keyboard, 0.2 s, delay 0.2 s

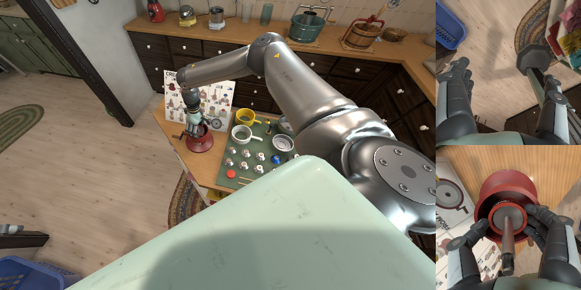R -110 626 500, 0 100 0, -46 0 -89, 68, tips 0 -44 145, 23 36 146, 0 41 147, -23 36 146. L -525 376 -22, 0 100 0, 88 0 48, 126, tips 0 76 145, 23 -74 147, 0 -74 147, -23 -74 147. Base. Head -29 57. Camera 740, 0 84 54, 100 0 0

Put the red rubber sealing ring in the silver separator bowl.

R> z6 thumb 0 -3 0 index 0 2 0 middle 0 3 0 ring 0 3 0
